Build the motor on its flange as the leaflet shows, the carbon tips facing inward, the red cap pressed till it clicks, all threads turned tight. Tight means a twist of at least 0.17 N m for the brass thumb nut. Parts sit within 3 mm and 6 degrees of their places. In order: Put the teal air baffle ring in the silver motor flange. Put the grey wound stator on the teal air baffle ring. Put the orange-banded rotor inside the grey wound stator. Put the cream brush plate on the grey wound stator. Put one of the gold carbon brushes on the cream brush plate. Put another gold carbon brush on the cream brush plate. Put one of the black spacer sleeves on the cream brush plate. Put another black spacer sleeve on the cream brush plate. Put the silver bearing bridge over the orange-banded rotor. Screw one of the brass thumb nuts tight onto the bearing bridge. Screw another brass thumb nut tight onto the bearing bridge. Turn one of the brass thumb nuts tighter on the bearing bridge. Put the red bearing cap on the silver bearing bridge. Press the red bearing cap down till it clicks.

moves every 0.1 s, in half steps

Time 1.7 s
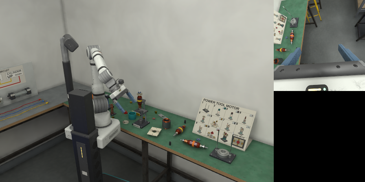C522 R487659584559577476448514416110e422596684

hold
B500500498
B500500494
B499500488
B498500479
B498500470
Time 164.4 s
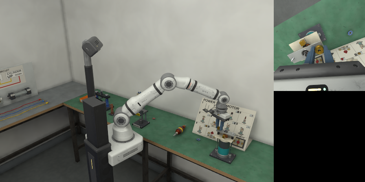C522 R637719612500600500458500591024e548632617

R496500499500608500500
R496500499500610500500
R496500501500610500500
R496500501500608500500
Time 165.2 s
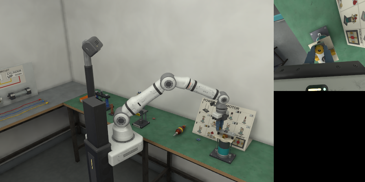C522 R637719611500600499591500542024e548632617

R498500502502608500500
R498500502500608500500
R498500502500608500500
R500500502500610500500
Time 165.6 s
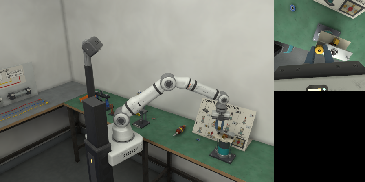C522 R637719611499600500594500465024e548632617

R500500502500610500500
R500500502500608498500
R500500502500608498500
R500500502500602500500
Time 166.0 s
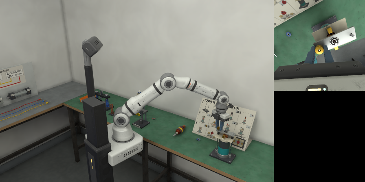C522 R636719611500600500542500409024e548632617

R500500502500566500500
hold
R500500500500504500500
hold
R500500500500500500510
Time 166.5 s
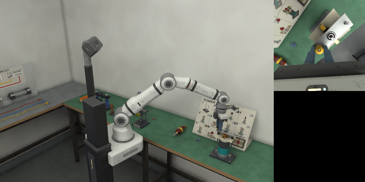C522 R636719611499600500514500401024e548632617

hold
hold
hold
R500500500500492500500
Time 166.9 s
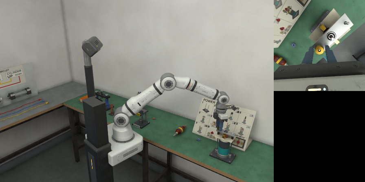C522 R636719611499600500514500401034e548632617

R500498500500456500500
R500498500500418500500
R500500500500396500500
R500500500500392500500
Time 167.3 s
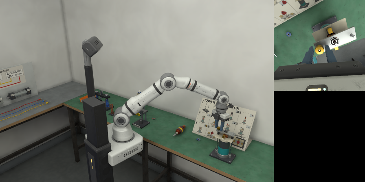C522 R637719612500600500559500419034e548632617

R500500500500392500500
R500498500500392500500
R498500500500390500500
R500500500500390500500
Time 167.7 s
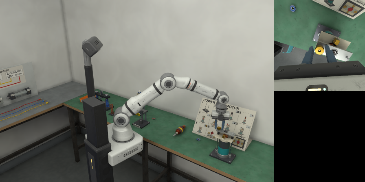C522 R636719612500600500599500485034e548632617

R500500500500392500500
R500498500500392500500
R500500500500392502500
R500500500500392502500
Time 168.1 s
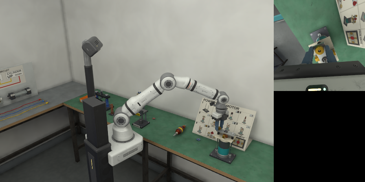C522 R636719612500600500581500559034e548632617

R500500500500392500500
R498498500500390500500
R498498500500390500500
R500500500500392500500
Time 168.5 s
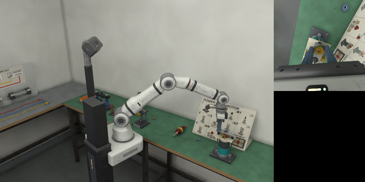C522 R636719612500600500525500597034e548632617

R500500500500392500500
R500500500500392500500
R500500500500392500500
R500500500500392500500
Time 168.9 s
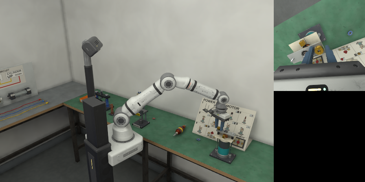C522 R636719612500600500441500581034e548632617

R500500500500390500500
R500498500500390500500
R500500500498392500500
R500500500498392500500
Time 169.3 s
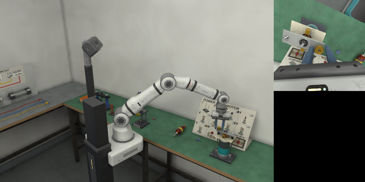C522 R637719612500600500403500525034e548632617

R498500500500392500500
R500498500500392502500
R500500498500392500500
R500500500500390500500
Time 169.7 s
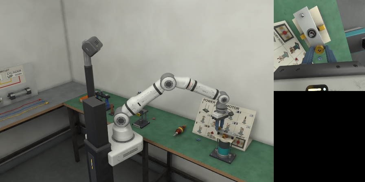C522 R637719612499600500419499442034e548632617

R498500500500390500500
R500498500500398500500
R500500500500436500500
R500500500500476500500
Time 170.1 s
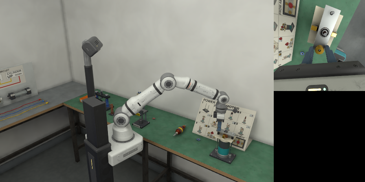C522 R637719612500600500472500404034e548632617

R500500500500496500500
hold
R500500500500500500466
hold
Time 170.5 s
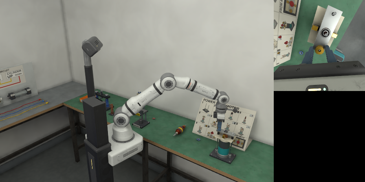C522 R637719612500600500474500403034e548632617

hold
hold
hold
hold
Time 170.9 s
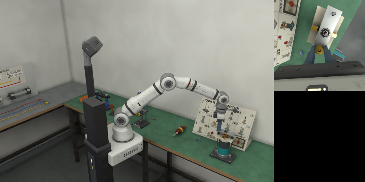C522 R637719611500600500474500403024e548632617

R500498500500508500500
R500498500500544500500
R500498500500584500500
R500498500500604500500
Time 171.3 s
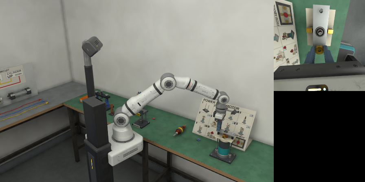C522 R637719612499600500439499421024e548632617

R500498500500608500500
R498498500500608500500
R498498500500608500500
R498498500500608500500
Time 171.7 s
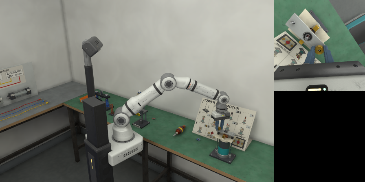C522 R637719612499600500401499487024e548632617

R498498500500610498500
R498498500500610498500
R498498500500608500500
R498500500500608500500
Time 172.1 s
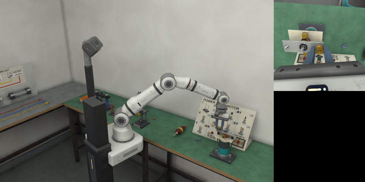C522 R637719612500600500415500553024e548632617

R498500500500608500500
R498500500500610500500
R498498500500610500500
R498498500500608500500
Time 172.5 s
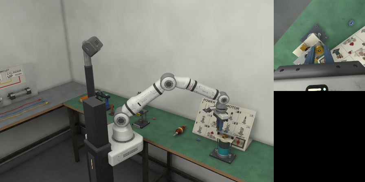C522 R637719611500600500477500597024e548632617

R498500500500608500500
R498500502500608500500
R498500502500608500500
R498500502500608500500
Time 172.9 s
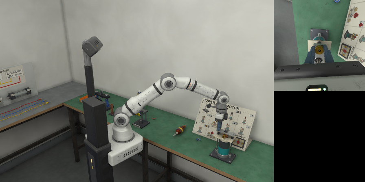C522 R637719611500600500560500580024e548632617

R498498502500610500500
R498500502500610500500
R498500502500608498500
R498498502500608498500
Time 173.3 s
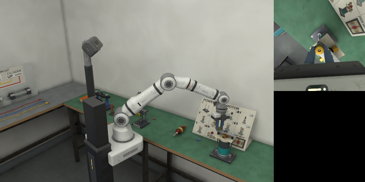C522 R637719611500600499599500514024e548632617

R498498502500608500500
R498498502500608500500
R498500502500610500500
R498500502500610498500
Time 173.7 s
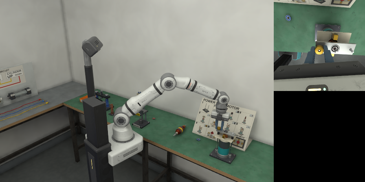C522 R637719611499600499580500439024e548632617

R500500502500608498500
R500500502500608500500
R500498502500602500500
R500498502500566500500
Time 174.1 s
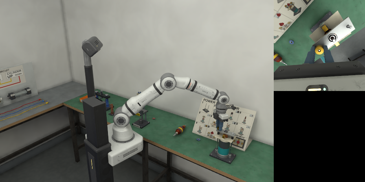C522 R637719611499600500525500403024e548632617

hold
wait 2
R500498500500500500510
hold
hold
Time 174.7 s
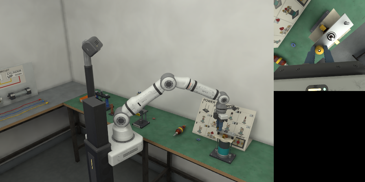C522 R637719611499600500514500401024e549632617

hold
hold
hold
R498500500500476500500
R498500500500434500500
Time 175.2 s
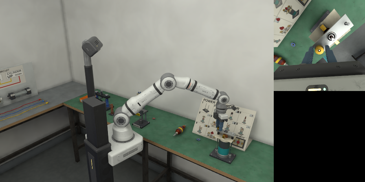C522 R636719611499600500520500402034e548632617

R500500500500404500500
R500500500500394500500
R500500500500392500500
R500500500500392500500
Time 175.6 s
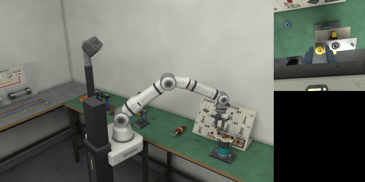C522 R636719611500600500574500432034e548632617

R500498500500392500500
R500500500500390500500
R500500500500390500500
R500500500500392502500
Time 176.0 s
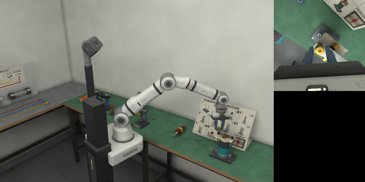C522 R636719612500600500600500505034e548632617

R500498500500392502500
R500500500500392500500
R500500500500392500500
R500500500500392500500
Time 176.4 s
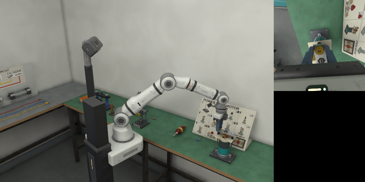C522 R636719612500600500568500574034e548632617

R500498500500390500500
R498498500500390502500
R498498500500392502500
R500500500500392500500
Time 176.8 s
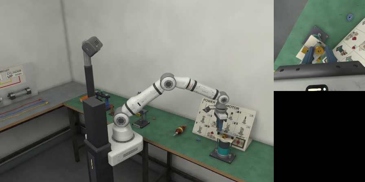C522 R636719611499600500486500599034e548632617

R500500500500392500500
R500500500500392500500
R500500500500392500500
R500500500500390500500
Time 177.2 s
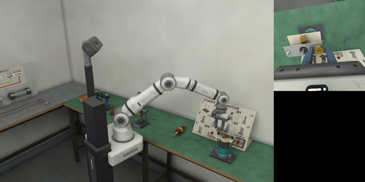C522 R637719612500600500420500561034e548632617

R500500500500390500500
R500500500500392500500
R500500500500392500500
R498498500500392500500
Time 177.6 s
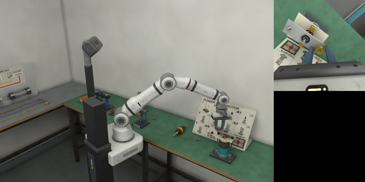C522 R637719612500600500401500486034e548632617

R498498500500392500500
R500500500500392500500
R500500500500390500500
R500500500500390500500
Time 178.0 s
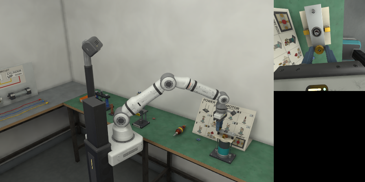C522 R636719612499600500440500420034e548632617

R500500500500414500500
R500500500500458500500
R500500500500488500500
hold
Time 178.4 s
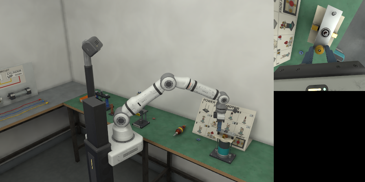C522 R636719612499600500475500403034e548632617

hold
R500500500500502500466
hold
hold
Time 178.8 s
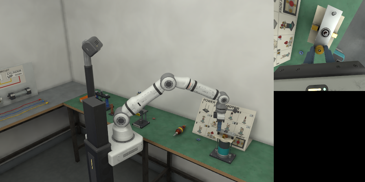C522 R636719611499600500474500403024e548632617

hold
hold
hold
R500498500500524500500
R500498500500566500500
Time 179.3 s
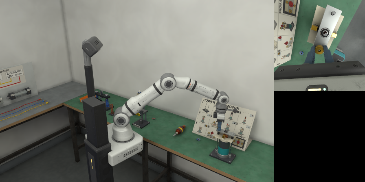C522 R636719611499600500468500405024e548632617

R500498500500598500500
R500498500500610500500
R500498500500612500500
R500498500500610500500
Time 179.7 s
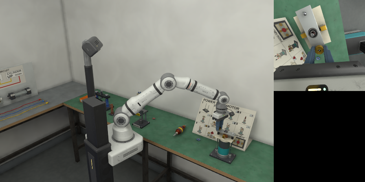C522 R637719612499600500418499443024e548632617

R498498500498610500500
R498498500498612500500
R498498500500612500500
R498498500500612500500
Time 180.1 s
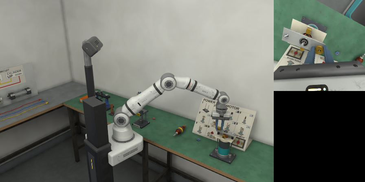C522 R637719612499600500404499529024e548632617

R498498500500606500500
R498498500500594500500
R498498500500586500500
R498498500500584500500
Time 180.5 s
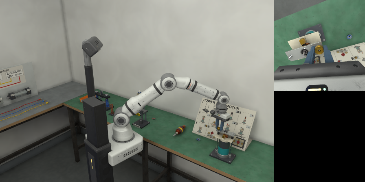C522 R637719612499600500440500580024e549632617

R496498499500566500500
R496498499500532500500
R496498499500508500500
hold
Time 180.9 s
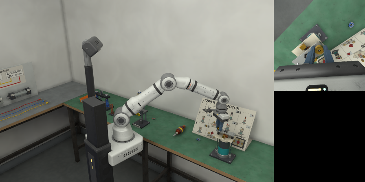C522 R637719611500600500473500596024e549632617

R496498499500500500500
hold
R496498499500510500500
R496498499500526500500
R496498499500540500500
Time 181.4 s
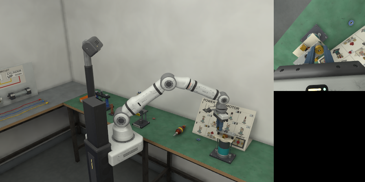C522 R637719611500600500482500598024e548632617

R496498499500544500500
R496498501500536500500
hold
hold
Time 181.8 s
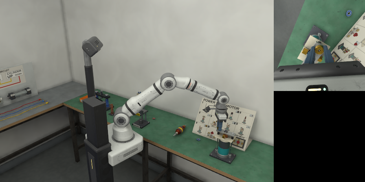C522 R637719611500600500506500600024e548632617

hold
R498498500500500500500
hold
hold
hold
R500498500500500500500
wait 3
R500498500500500500519
hold
